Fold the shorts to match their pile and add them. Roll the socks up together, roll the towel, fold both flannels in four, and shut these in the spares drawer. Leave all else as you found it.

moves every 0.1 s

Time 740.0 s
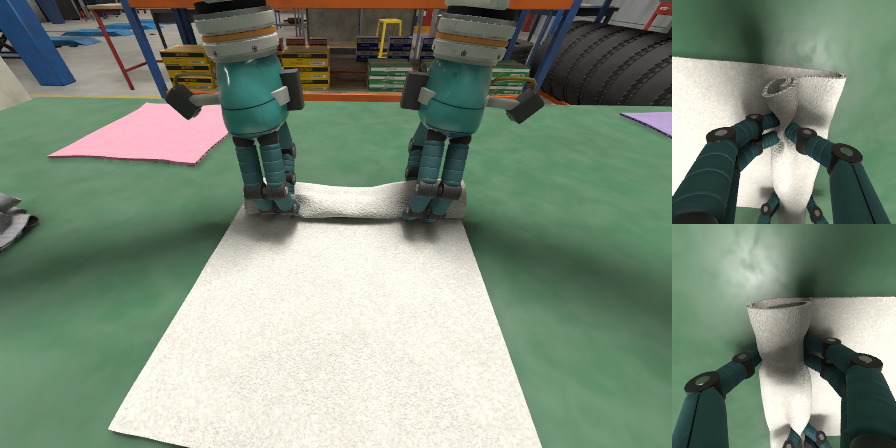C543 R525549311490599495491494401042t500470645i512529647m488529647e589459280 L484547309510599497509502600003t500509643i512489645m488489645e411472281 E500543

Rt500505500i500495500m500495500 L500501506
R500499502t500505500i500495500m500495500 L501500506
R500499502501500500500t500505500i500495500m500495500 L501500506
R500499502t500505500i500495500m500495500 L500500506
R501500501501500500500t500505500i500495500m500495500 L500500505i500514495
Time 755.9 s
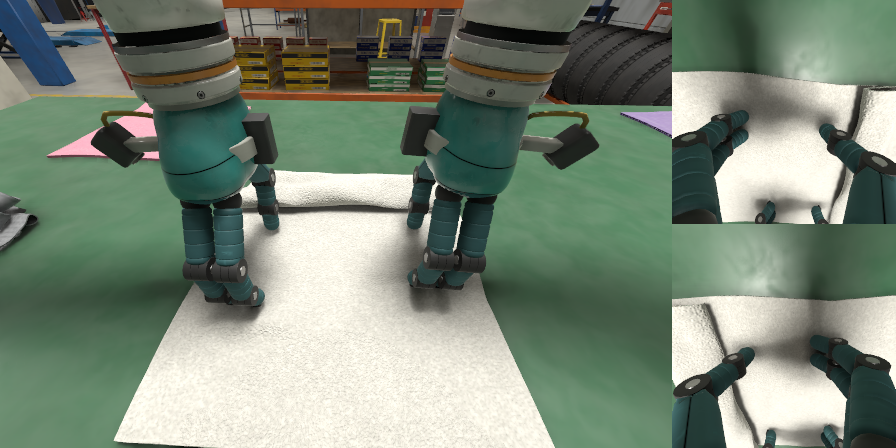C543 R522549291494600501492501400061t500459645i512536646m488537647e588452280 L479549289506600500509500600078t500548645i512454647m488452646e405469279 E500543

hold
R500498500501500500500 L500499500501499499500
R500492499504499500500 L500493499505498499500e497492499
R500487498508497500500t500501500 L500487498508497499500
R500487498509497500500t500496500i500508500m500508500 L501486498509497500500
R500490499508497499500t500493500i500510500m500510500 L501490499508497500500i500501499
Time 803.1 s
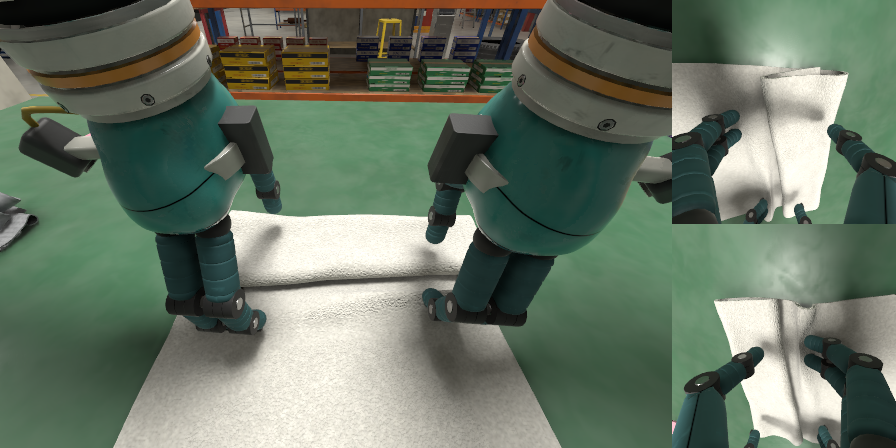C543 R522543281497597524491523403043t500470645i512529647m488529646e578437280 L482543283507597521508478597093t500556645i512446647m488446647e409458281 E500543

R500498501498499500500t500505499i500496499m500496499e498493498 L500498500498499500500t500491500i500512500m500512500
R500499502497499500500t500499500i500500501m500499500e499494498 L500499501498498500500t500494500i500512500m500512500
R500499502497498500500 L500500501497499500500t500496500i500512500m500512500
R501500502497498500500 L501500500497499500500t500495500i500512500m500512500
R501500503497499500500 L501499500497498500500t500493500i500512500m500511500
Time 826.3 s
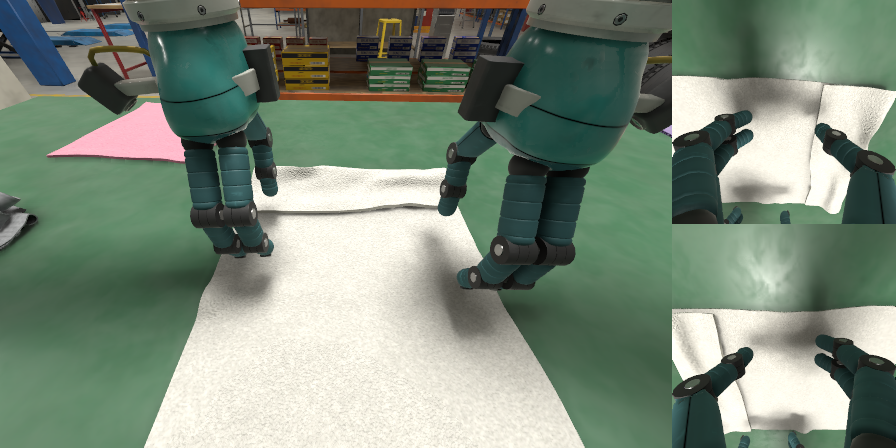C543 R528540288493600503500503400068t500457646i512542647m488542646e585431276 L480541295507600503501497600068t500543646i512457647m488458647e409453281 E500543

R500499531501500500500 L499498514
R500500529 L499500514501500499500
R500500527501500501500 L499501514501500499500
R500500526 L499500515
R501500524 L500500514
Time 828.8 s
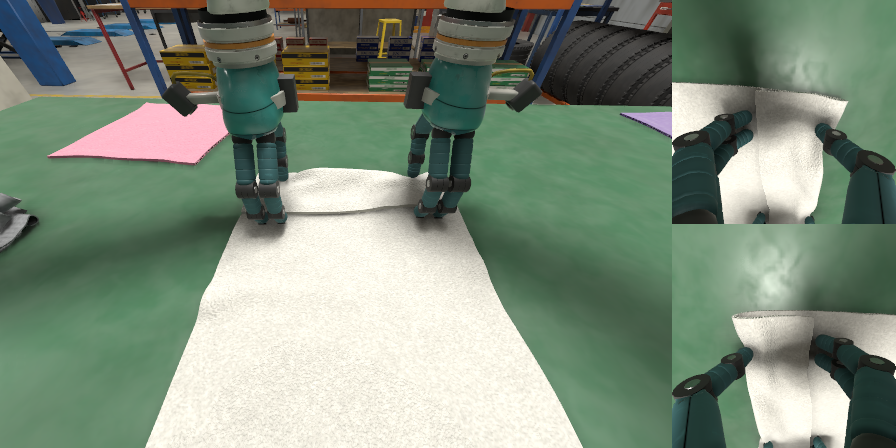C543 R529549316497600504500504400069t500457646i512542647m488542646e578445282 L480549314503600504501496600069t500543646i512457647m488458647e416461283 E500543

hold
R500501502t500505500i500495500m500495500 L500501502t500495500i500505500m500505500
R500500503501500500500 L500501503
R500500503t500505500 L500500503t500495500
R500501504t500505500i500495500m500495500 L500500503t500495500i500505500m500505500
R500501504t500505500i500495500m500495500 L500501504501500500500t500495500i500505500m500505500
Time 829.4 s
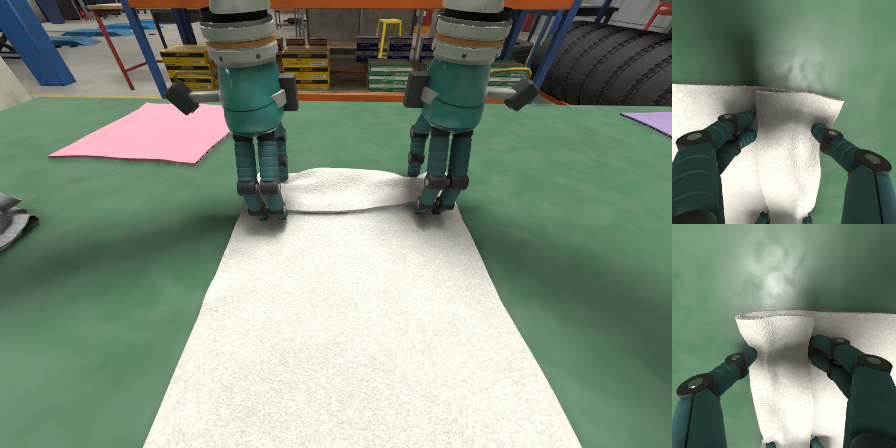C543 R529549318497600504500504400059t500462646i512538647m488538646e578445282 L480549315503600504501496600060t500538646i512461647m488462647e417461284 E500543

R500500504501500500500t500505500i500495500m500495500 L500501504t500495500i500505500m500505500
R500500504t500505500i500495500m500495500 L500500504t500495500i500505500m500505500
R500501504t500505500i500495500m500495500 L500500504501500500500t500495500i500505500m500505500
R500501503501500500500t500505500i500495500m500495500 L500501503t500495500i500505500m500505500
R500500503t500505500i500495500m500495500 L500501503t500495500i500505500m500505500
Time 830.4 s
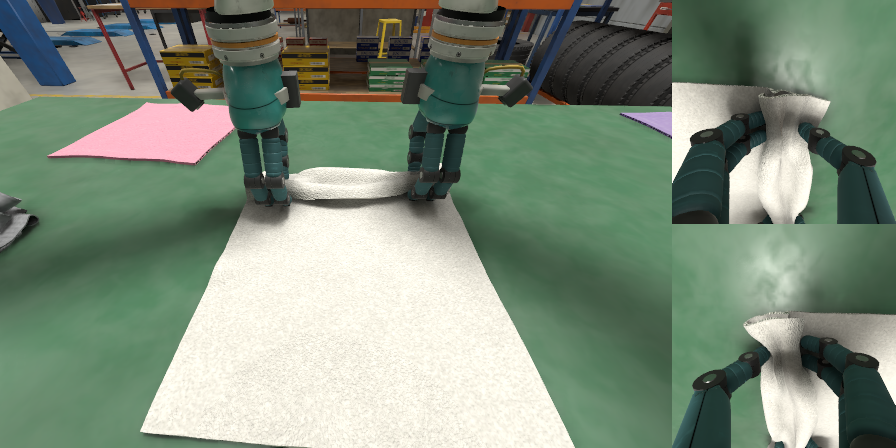C543 R529549321497600507500507400032t500477646i512526646m488525647e577446282 L480549319503600507501493600032t500524646i512474647m488474647e417461284 E500543

R500500503502500500500t500506500i500495500m500495500 L499501504t500494500i500506500m500505500
R500501503t500506500i500496500m500495500 L499501504502499500500t500494500i500506500m500505500
R500500504502500500500t500506500i500496500m500495500 L500500503t500494500i500506500m500505500
R500500504t500506500i500496500m500495500 L500500503501500500500t500494500i500506500m500506500
R500500503t500506499i500496500m500495500 L500500504t500494500i500506500m500506500
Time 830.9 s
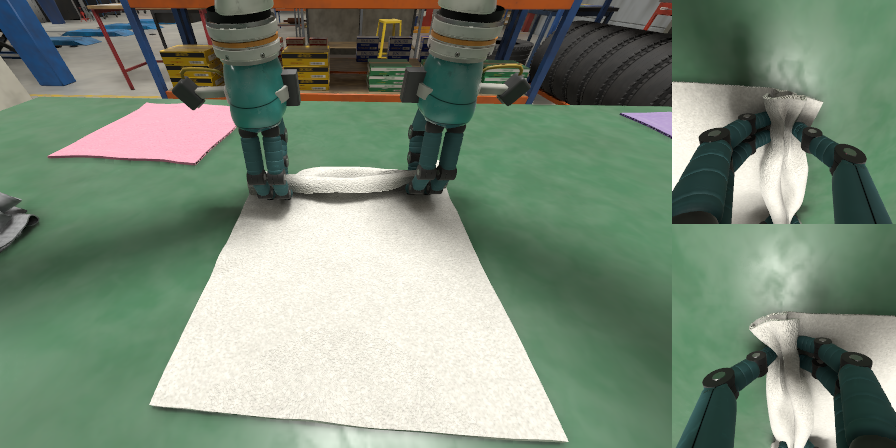C543 R529549323497599510500510400018t500485646i512520646m488519647e577446282 L480549321503600509500491600019t500516646i512481647m488480647e418461284 E500543

R500500503499501500500t500506499i500496500m500495500 L500500504t500493499i500507499m500506499
R500500504498501500500t500507499i500495500m500494500 L500500503499500500500t500493499i500507499m500507499
L500500503498500500500t500498499i500508499m500507499
R501500502t500504499i500495500m500493499 Li500508499
Rt500501499i500494500m500493499 Li500503499m500507499
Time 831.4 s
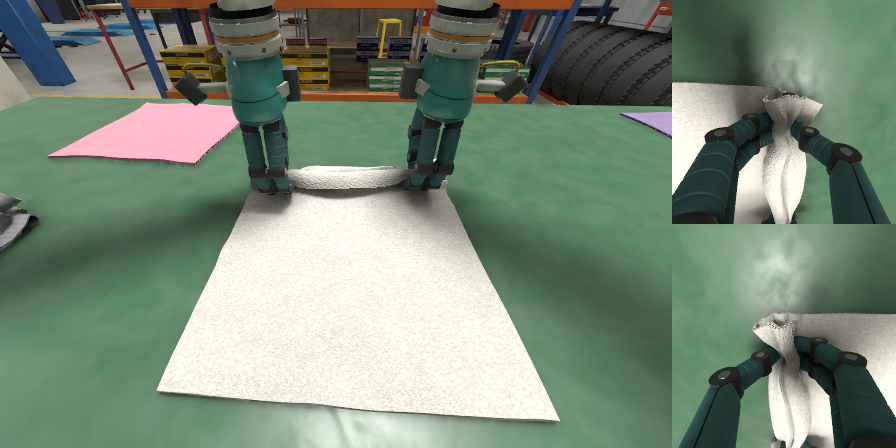C543 R529548324497600508499508400012t500488647i512517647m488517648e577447282 L480548322503600508501492600013t500515647i512484648m488484648e418461284 E500543

Rm500497499 Lm500507499
R500501500i500493499 Lm500507499
Ri500493499 Lm500508499
Ri500493499 Lm500505499
Ri500498499 Lt500488495i500510496m500509496
Rt500507497i500496498m500495498 Lt500484493i500513495m500512494
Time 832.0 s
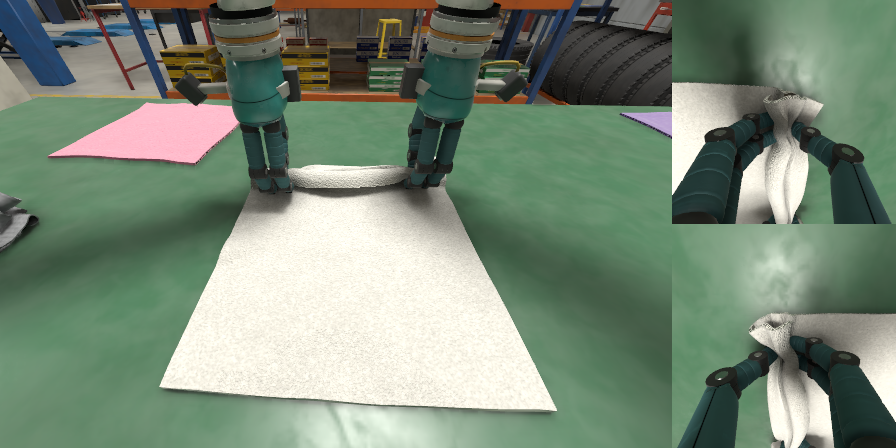C543 R529548324497600508499508400012t500486647i512513647m488515647e577446282 L480548322503600508501492600010t500514646i512485647m488488648e418461284 E500543

R500502498501500500500t500497499i500506500m500504500 L500502497501500500500t500497498i500502499m500500498
R500502495502500500500t500478501i500523501m500522501 L500502494502500500500t500521501i500479501m500479500
R500502494501499500500t500471501i500531501m500529501 L499501495t500535501i500472501m500469500
R500501496499499500500t500466499i500529500m500528500 L499501497499500500500t500534500i500465499m500470500
R501502496498500500500t500478498i500530497m500528497 L500502497498500500500t500531497i500469497m500470498
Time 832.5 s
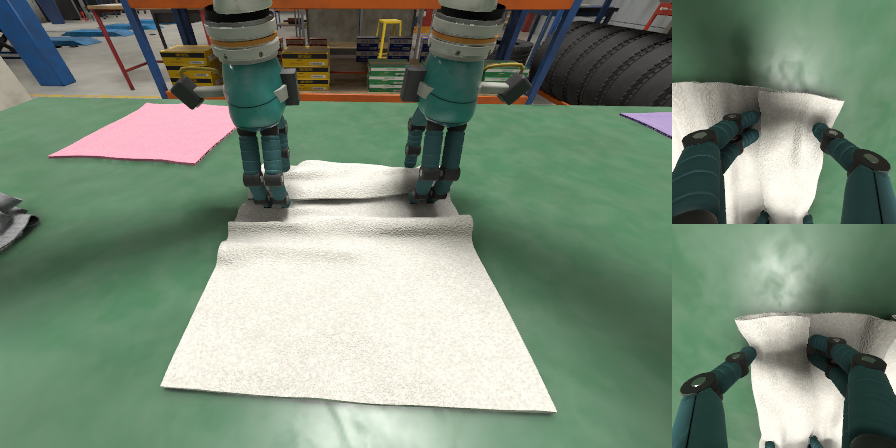C543 R529548323497600509500509400068t500455647i512540648m488541648e577445282 L480549320503600509501491600067t500545646i512460647m488461648e417461284 E500543

R501503497498500500500t500489498i500524496m500523496 L500502497498500500500t500513498i500474496m500477497
R500502497498500500500i500520496m500518496 L500502496t500503500i500481497m500481497
R499501497m500511497 L500501497499500500500i500488498
R499501496i500506499m500505499 L500500497i500495499e501497501
R500500497500500500500i500501500m500496501 L500500497499500500500i500499500m500499499e501496500
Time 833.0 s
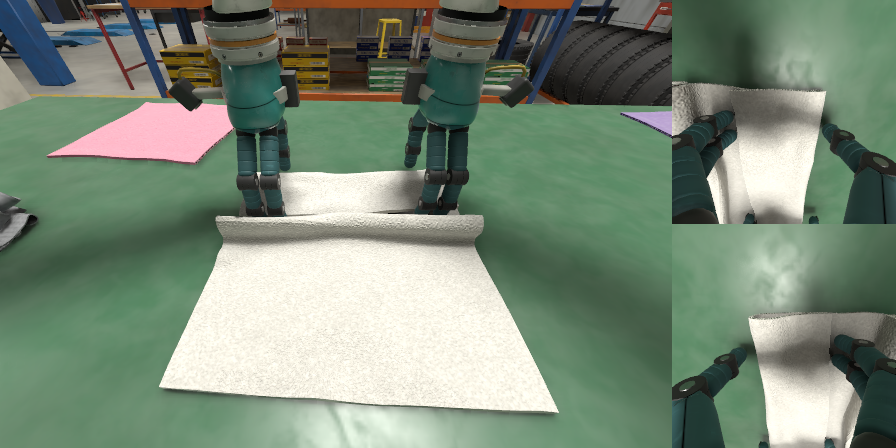C543 R529549320497600506500506400095t500449645i512562644m488561644e578445282 L480549318503600506501494600096t500551646i512438644m488439644e417460284 E500543

R500500497499500500500i500497501m500491503 L500500497i500506502m500505501
R500500497i500494502m500489503 L500500497i500510503m500509502
R500501497499500500500i500491502 L500502497499500500500i500511502m500509502
R500500497i500491502 L500501497m500507501
R500501497i500492501m500496500 L500501497t500497500i500507501m500508501
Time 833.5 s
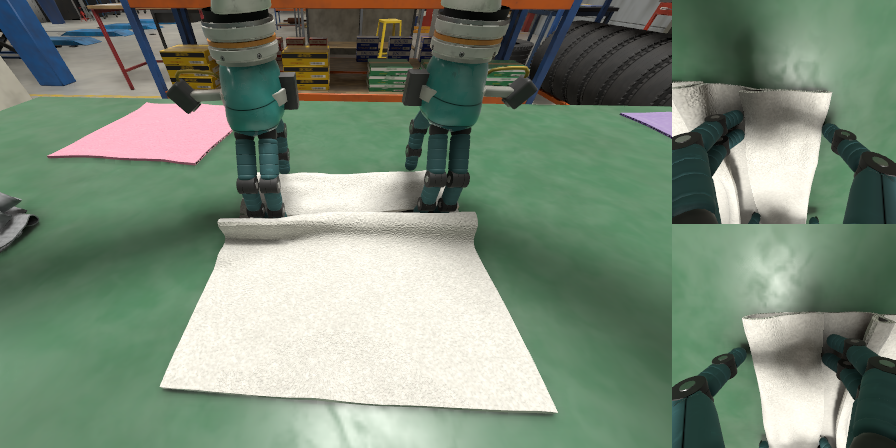C543 R529549319497600505500505400086t500449646i512553646m488550647e578445282 L480549316503600505501495600086t500552646i512448646m488448646e417460284 E500543

R500501497i500495501m500497500 L500501497t500486500i500513501m500514501
R500501497499500500500i500496501 L500500497499500500500t500478498i500519500m500519500
R500501498 L500500497t500483498i500515499m500515499
R500501498 L500501498t500493499
R500500497m500501500 L500501498t500493499i500510499m500510499
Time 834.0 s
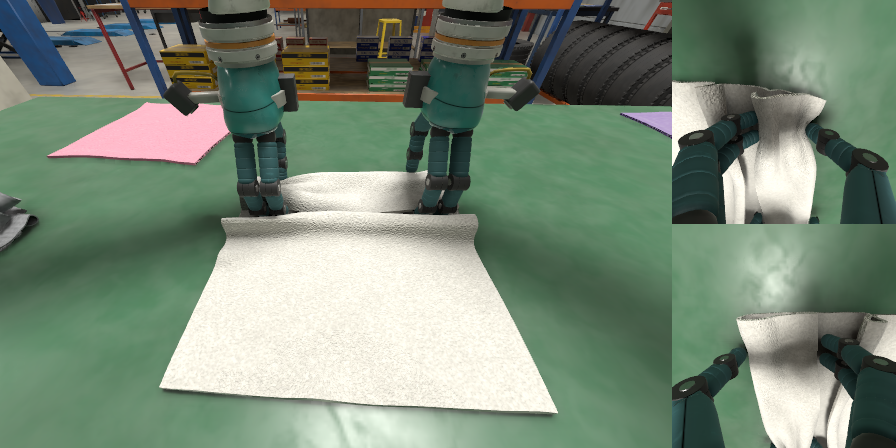C543 R529549317497600504500504400082t500449646i512548647m488548647e578445282 L480549315503600504501496600050t500533644i512466646m488466646e417460284 E500543

R500500497 L500500497t500496500i500507500
R500500498m500502500 Lt500497500i500505500m500505500
R500497499i500501500 L500496499i500503500m500503500
R500492500m500502500 L500491500
R500488500i500502500 L500488500t500500501m500501501
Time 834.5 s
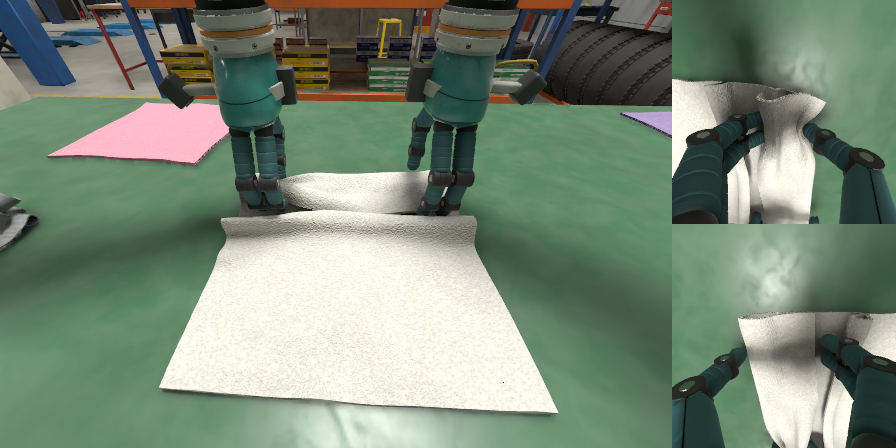C543 R529546316497600504500504400083t500449645i512549647m488550647e579444281 L480546314503600504501496600039t500529644i512472646m488473646e416459283 E500543

R500488499 L500489500
R500490499 L500490499t500501501i500500501
R500493499 L500492499t500504501i500495501m500494501
R500496500 Lt500512500i500487501m500486500
L501499500t500520500i500479500m500478500
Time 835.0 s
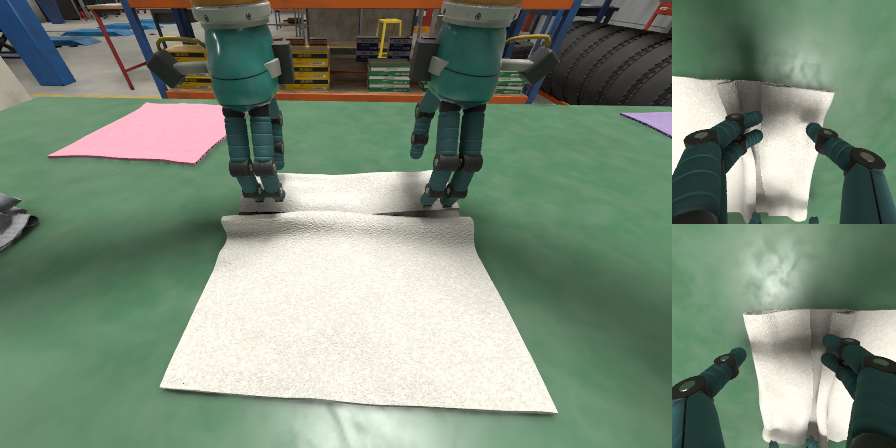C543 R528542316497600504500504400084t500449645i512550647m488550647e580441280 L480542314503600504501496600053t500536646i512466647m488466647e415456283 E500543

Lt500518500i500481500m500481500
hold
hold
hold
R499500498t500507500i500494500m500493500 L501500498t500492500i500507500m500506500
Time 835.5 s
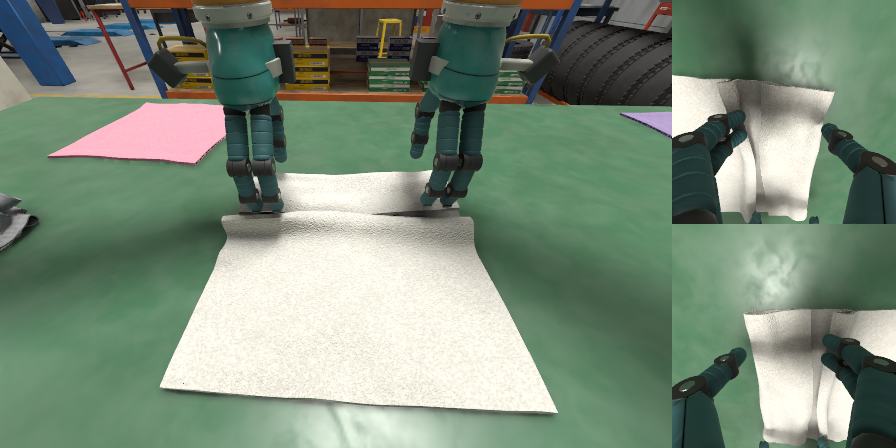C543 R528542316497600504500504400084t500449645i512550647m488550647e580441280 L480542314503600504501496600083t500551646i512450647m488450647e415456283 E500543

R497500496t500513500i500489500m500488500 L502500497t500486500i500511500m500511500
R496500495m500488500 L503500497t500488500i500511500
R496501495i500489500m500488500 L504501497i500512500m500511500
R496501495t500506500i500488500m500488500 L504501496t500494500i500512500m500512500
R496502495t500511500i500488500m500488500 L504501496t500489500i500512500m500512500
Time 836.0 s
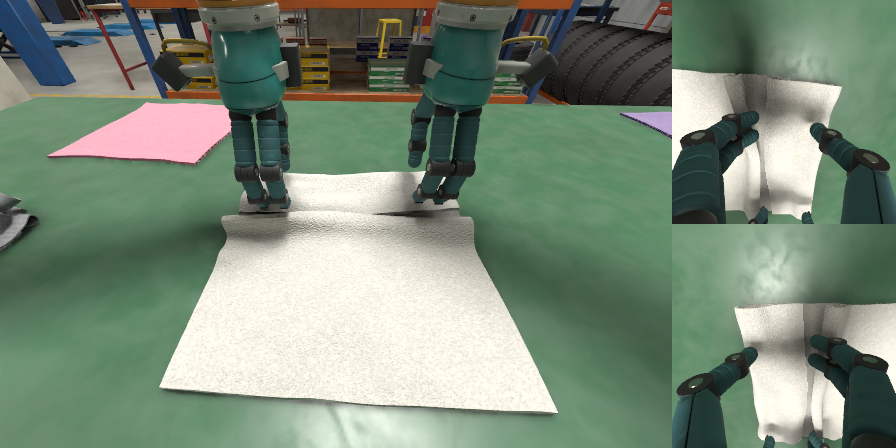C543 R526542313497600504500504400054t500463646i512534647m488533647e579440280 L482543312503600504501496600053t500537646i512467647m488466647e416456283 E500543

R496502495t500511500i500489500m500495500 L504501496t500497499i500502499m500502499
R497502495t500505500i500494500m500495500 L503502497500500499500t500489497i500508498m500508498
R497502496t500501500i500499500m500499500 L502502497t500495500i500504500m500505500
R497502497500500501500t500504499i500496499m500495499 L502502497t500490498i500507499m500508499
R498502497t500503500i500499500m500498500 L502503498t500500501i500501501m500501501
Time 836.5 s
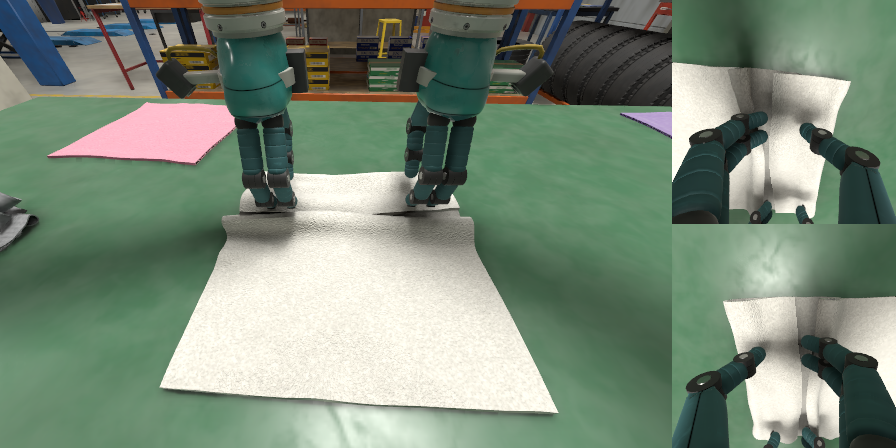C543 R525543311496600504500504400037t500472645i512526647m488526646e578440280 L484544310504600504501496600032t500525644i512475646m488475646e417457283 E500543

R499503498t500504499i500496499m500497499 L502503499t500495499i500505499m500505499
R499503499t500501500i500501500m500500501 L501503499t500502501i500499500m500499500
R500503500 L500503499i500499500m500499500
R500504500i500501500 L500504500t500503501i500498501
R500505500501500500500 L500505500501500500500
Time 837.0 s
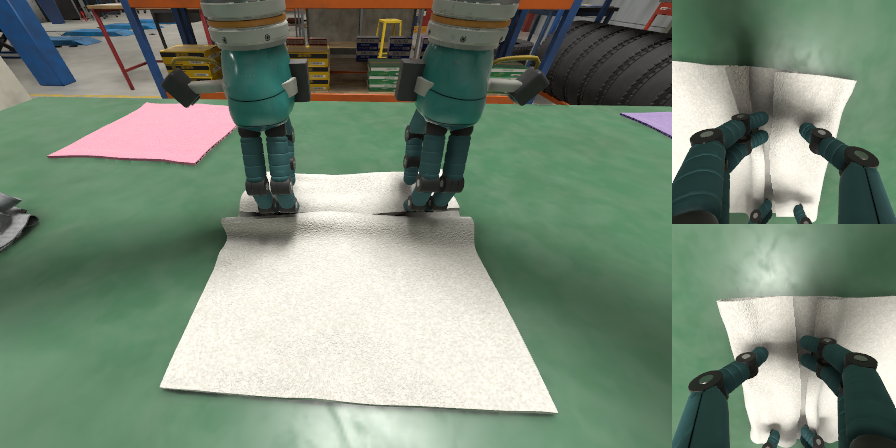C543 R524545311496600504500504400035t500474645i512525647m488526647e578441281 L484545310504600504501496600034t500526645i512475646m488475646e417458284 E500543

R500505500m500500499 L500505500
R500504500501500500500 L500505500501500500500
R500505500e496499501 L500505500
R500505499 L500505499501500500500
R500505500501500500500 L500505500
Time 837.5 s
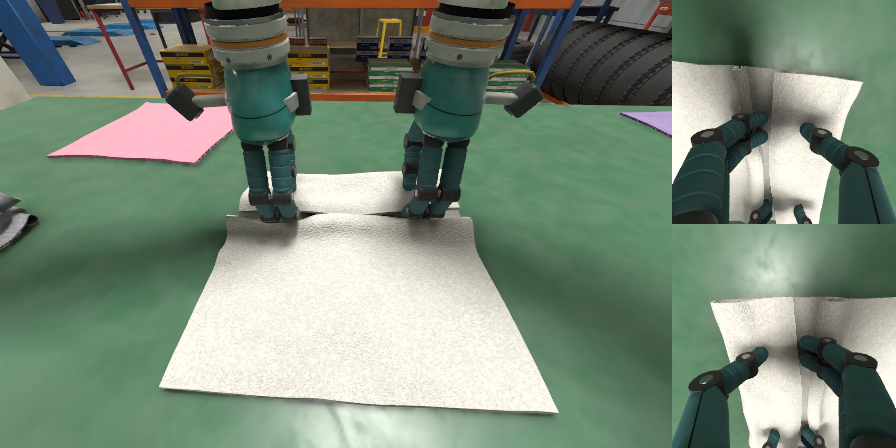C543 R524548311496600506499506400035t500474645i512525647m488526646e576441281 L484548310504600506501494600034t500526645i512475647m488475646e417459284 E500543

R500505500 L500505500
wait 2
Rt500499500
Li500499500
Rt500494501i500505501m500505501 Lt500505500i500495500m500495501
R500500501t500484500i500516500m500515500 L500501501t500515500i500484500m500485501
R500500502t500473500i500528500m500527500 L500501502t500526499i500473499m500473500
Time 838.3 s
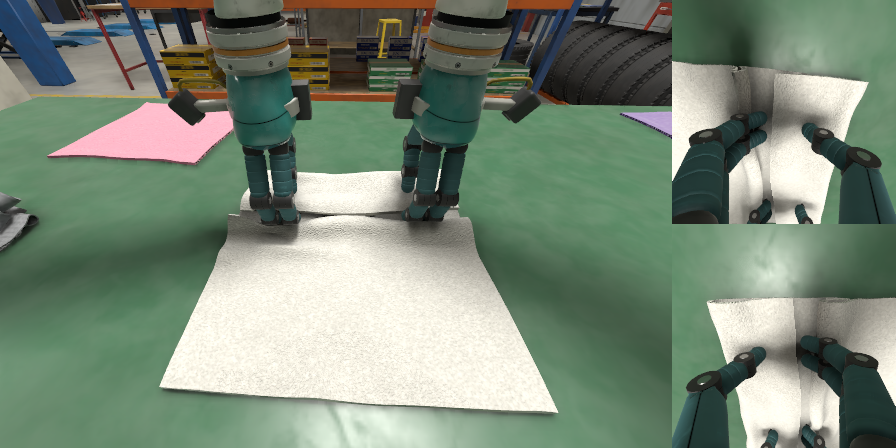C543 R524549311496600506500506400042t500469646i512528647m488529647e576442282 L484549310504600506501494600042t500531645i512472646m488471647e418460284 E500543

R500501503499500500500t500464497i500538497m500537497 L500501503t500536497i500463497m500463497
R500501503t500459494i500545494m500542495 L500501503499500500500t500536496i500456494m500457494
R500501503t500468495i500542491m500545490 L500501503t500528498i500457491m500455489
R500501503500500500500t500488501i500534490m500536489 L499501503t500515501i500464489m500464489
R500500503t500502504i500516495m500509499 L499500503500500500500t500503503i500488498m500492500
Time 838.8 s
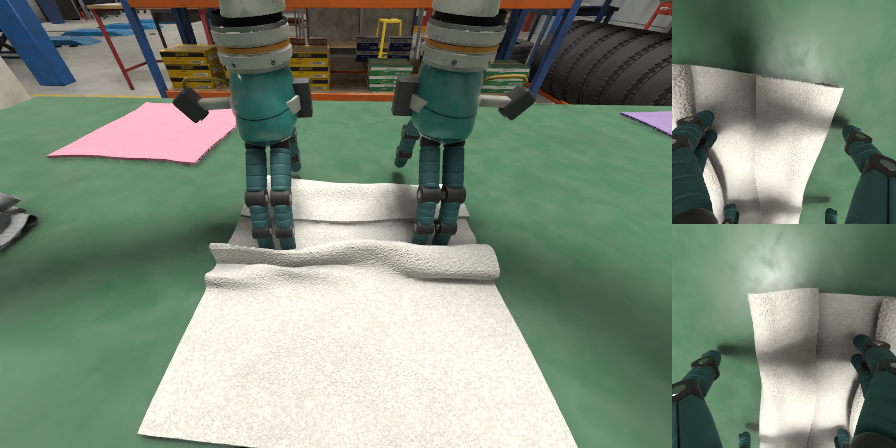C543 R524549312496600505500505400126t500421642i512585640m488588639e576443282 L484549311504600505501495600126t500576643i512414639m488413639e418460284 E500543

R500500503t500504504i500494505m500489506 L500500503t500499502i500508506m500511507
R500500504499500500500i500484509m500482509 L500500503499500500500i500517509m500518509
R500500503i500485508 L500500503i500514507
R500500503i500491504m500494503 L500500504m500506502
R500500503i500495502 L500500504i500504502
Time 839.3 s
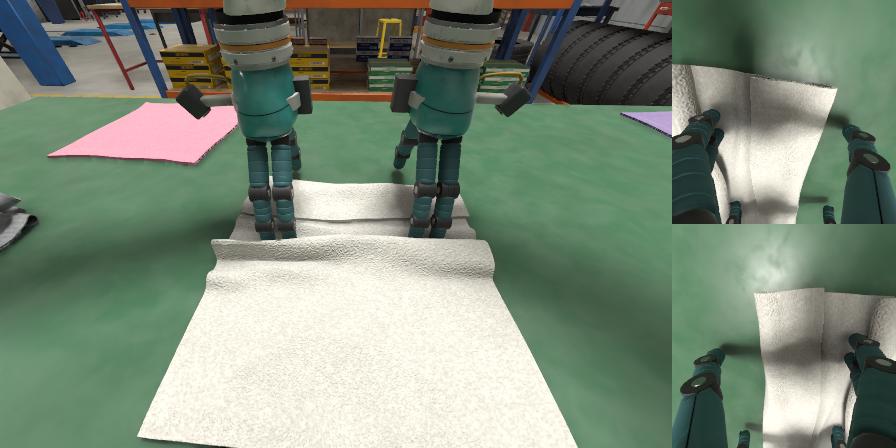C543 R524549314496600504499504400126t500424645i512577645m488576646e576444282 L484549313504600504501496600126t500575645i512424646m488425646e419461284 E500543

R500500503i500496502 L500500503m500501501
R500500504 L500501503i500503501
R500501504500500500500i500497502 L500501503i500503501
R499501504i500497501m500499500 L500500503499500500500
R499501503 L500500504
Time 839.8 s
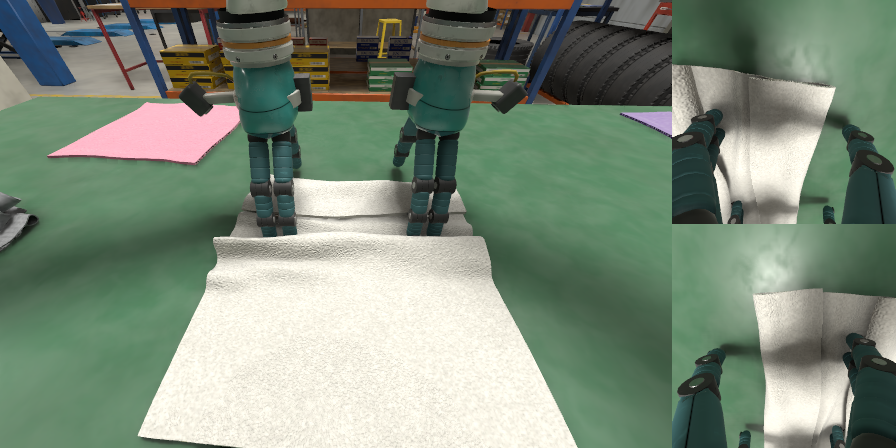C543 R524549316496600504499504400126t500425646i512575647m488575646e576445282 L484549315504600503501497600126t500575645i512426646m488425646e419461284 E500543

R500501503500500500500i500496501m500498501 L501501504i500502501
R500500504 L501500504
R500500504500500500500 L500500503
R500501503m500500499 L500500503i500502501
R500501503m500501500 L500501503
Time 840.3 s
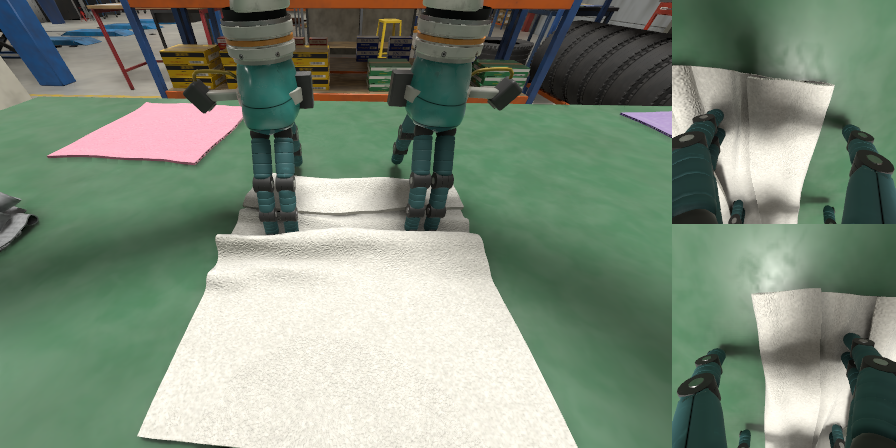C543 R524549318496600503500503400126t500425646i512573647m488573647e575446283 L484549317504600503501497600126t500575645i512426647m488425646e420462285 E500543

R500501503i500499500 L500501504
R500501504 L500500504
R500500504m500499500 L500500503
R500500503500500500500 L500501503500500500500
R500500503i500499501 L500501504i500501501
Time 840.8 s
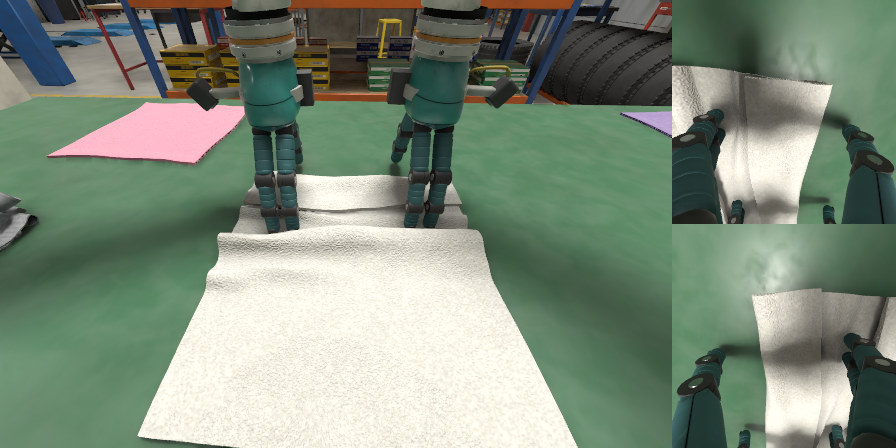C543 R524549319496600503499503400126t500425646i512573647m488574647e575447283 L484549318504600503501497600126t500575645i512426647m488425646e421462285 E500543

R500500504 L500500504
R500500504i500500501 L500500503
R500501503 L500501503500500500500
R500501503i500499500 L500501503i500502500
R500500504 L500500503
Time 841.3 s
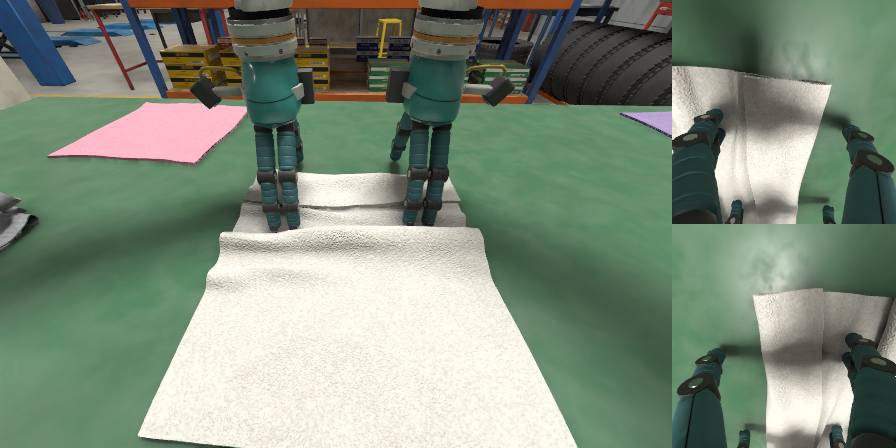C543 R524549321496600503499503400126t500425646i512575647m488574646e575448283 L484549320504600502501498600126t500575645i512426647m488425646e422463285 E500543

R500496504 L499496504
R500491503 L500491503
R500488502 L500488502i500499500
R500488501i500501500 L500488501
R500489501 L500489501
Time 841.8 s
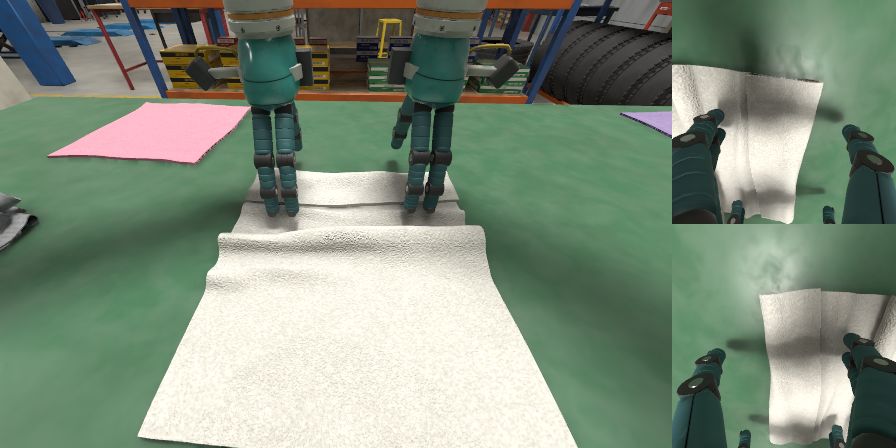C543 R524544323496600503499503400126t500425646i512573647m488574647e575446283 L484544322504600502500498600126t500575645i512426647m488426647e421460285 E500543

R500491501 L500491501
L500495501
hold
R500500500
hold
R500498500t500504500i500496500m500496500 L500498500t500495500i500504500m500505500
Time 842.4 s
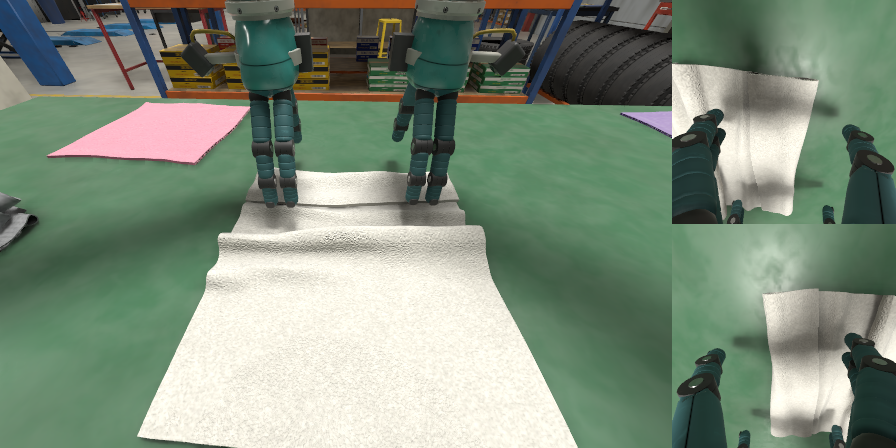C543 R524542323496600503500503400126t500425646i512574647m488574647e576444282 L484542322504600502501498600126t500575645i512426647m488426647e421459285 E500543

R502490497t500512500i500488500m500488500 L498490497t500487500i500512500m500512500
R503481494m500488500 L496480493m500512500
R504478490499500499500t500510499i500490499m500489499 L495477490500500501500t500490500i500510499m500511500e492481496
R505480487t500507499i500490499m500489499 L494480487t500493500i500510499m500511500
R506488484t500506500i500489500m500490500 L494488484t500495500i500511500m500510500
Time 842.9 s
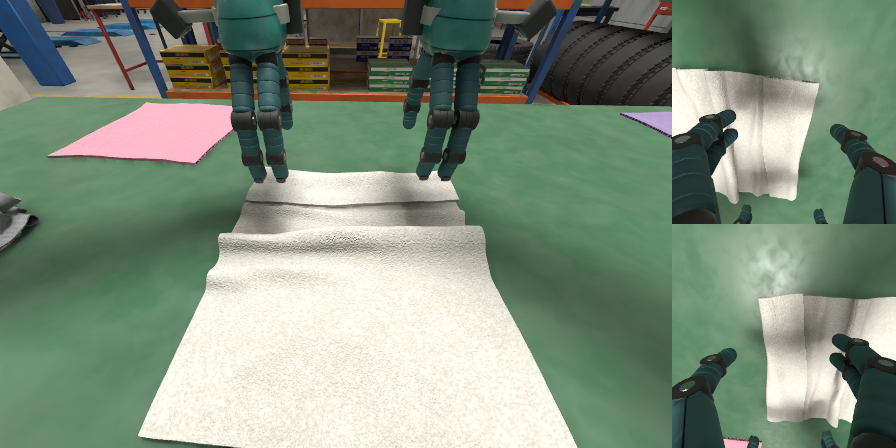C543 R526533319497600502499502400103t500439645i512559647m488558646e579437279 L482533318503600503501497600101t500560646i512441647m488441647e417452283 E500543

R507495481t500506500i500495500m500494500 L495495482499500500500t500495500i500505500m500504500
R506498478t500506500i500496500m500496500 L495498479t500494500i500504500m500504500
R505497475t500498500i500498500m500497500 L494498476t500502500i500503500
R506498472t500506501i500490500m500490500e508487492 L494498473t500494501i500510500m500510500
R506499470t500503500i500499500m500500501 L495498470t500498500i500501500m500501500
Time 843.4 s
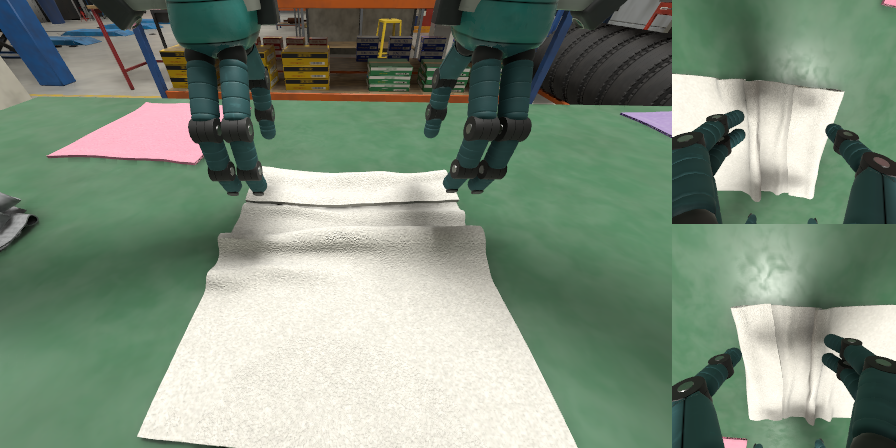C543 R529531306497600502500502400090t500443646i512550647m488549646e585431275 L479531305503600502501498600089t500556646i512450647m488450647e410449280 E500543

R506499469t500508500i500495500m500496500 L496499470t500492500i500505500m500505500
R505499469t500501499i500504500m500504500 L496499471t500499499i500496500m500497500
R505500470i500503500 L497500471
R504500473m500504500 L497500475e495494496
R502500484 L498500485
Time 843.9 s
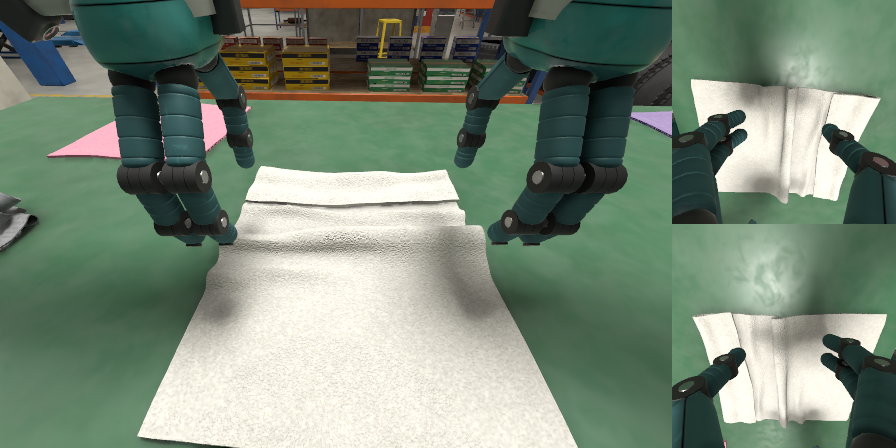C543 R532531289497600503500503400085t500448645i512550647m488550647e589426271 L476531289503600502501498600084t500551645i512450647m488450647e406446278 E500543

R501500495
hold
hold
B499500500
B490498500
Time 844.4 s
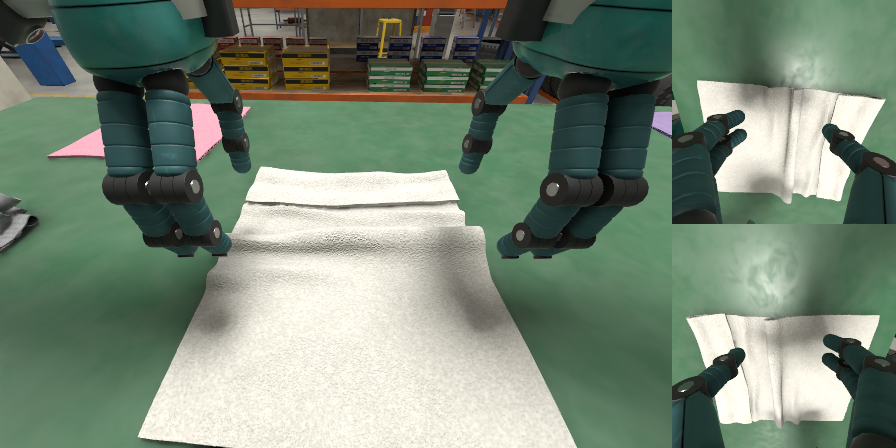C543 R532531288497600502500502400086t500448645i512551647m488551647e589426271 L476531288503600502501498600085t500552645i512449647m488450647e405446277 E500543

B476496500
L501499496 B462494500
B455492500
B457492501
B468495501
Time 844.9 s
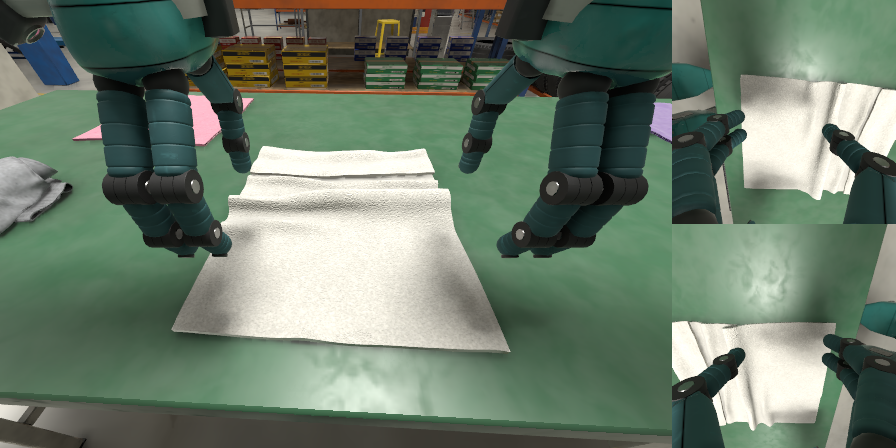C543 R532531288497600503500503400086t500448645i512551647m488551647e589426272 L476530288503600502501498600085t500552645i512449647m488450647e405446278 E500543

B485498500
hold
hold
hold
hold
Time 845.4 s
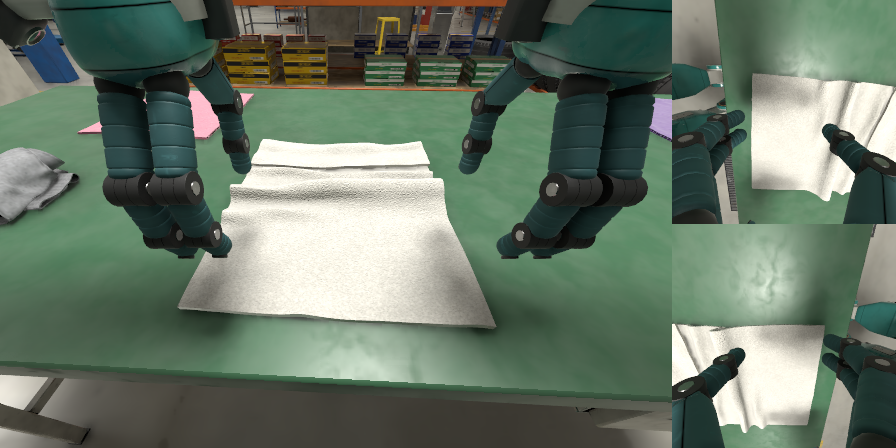C543 R532531288497600502500502400086t500448645i512551647m488551647e589426270 L476531288503600502501498600085t500552645i512449647m488450647e406446277 E500543

hold
L500500500
hold
hold
hold
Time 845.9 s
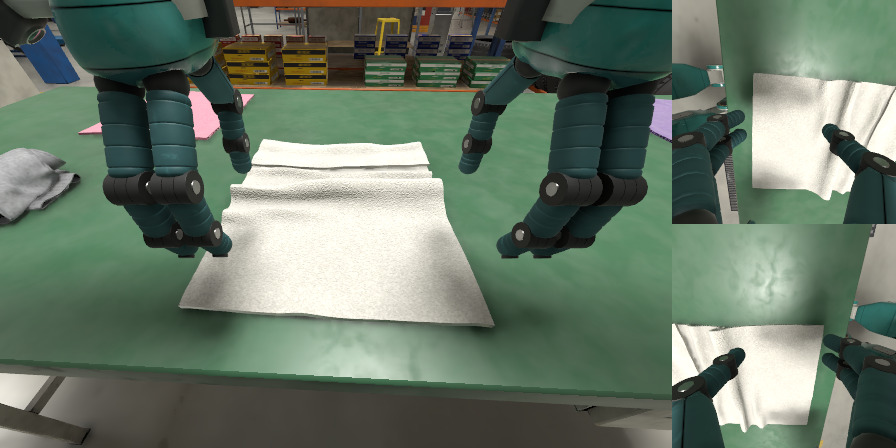C543 R532531288497600502500502400086t500448645i512551647m488551647e589426271 L476531288503600502501498600085t500552645i512449647m488450647e406446277 E500543

R496504495500501500500 L496504497500501500500t500501500i500499500m500499500
R493508491 L492508495
R491511488500502500500 L490511495500502500500
R491513488500503500500 L491512495
R492515489500503500500 L492515494500502500500
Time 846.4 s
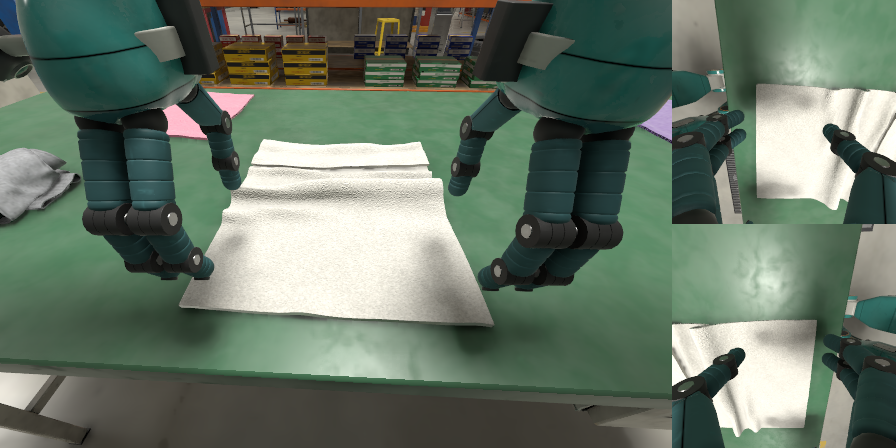C543 R528535283497600502496502400086t500448645i512551647m488551647e585428274 L473535286503600502503498600086t500552645i512449647m488449647e403448276 E500543

R493515491500502500500 L493516496500503500500
R496516494500502500500 L495516498500503500500
R498517497 L498517498
R499517499500501500500 L500518499
R500516500e494510505 L500517500
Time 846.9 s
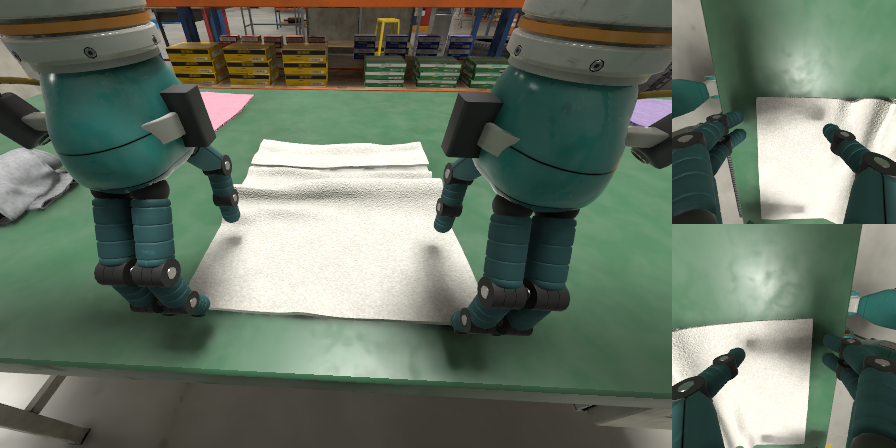C543 R526545280498600502493502400086t500448645i512551647m488551647e580434278 L470545284503600502507498600086t500553645i512449647m488449647e402454277 E500543

R500515500e495509505 L500516500
R500514500e497509504 L500514500
R500509500e499507503 L500509499
hold
hold
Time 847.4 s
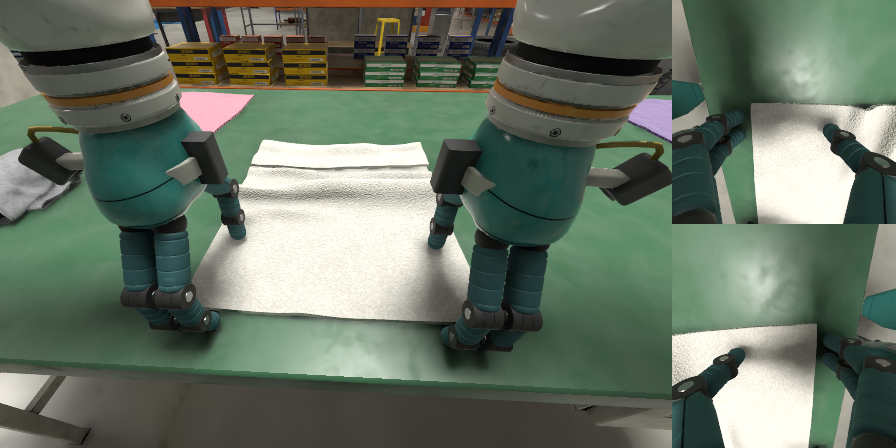C543 R526550281498600502493502400086t500448645i512551647m488551647e578438280 L470550284503600502507498600086t500553645i512449647m488449647e403458278 E500543

hold
R500501501t500506500i500496500m500496500 L500501502t500495500i500504500m500503500
R501500503t500507500i500495500m500495500 L500501503t500494500i500505500m500504500
R501500504 L500500503i500505500
R500501504t500503500i500495500m500495500 L500500504i500505500m500504500
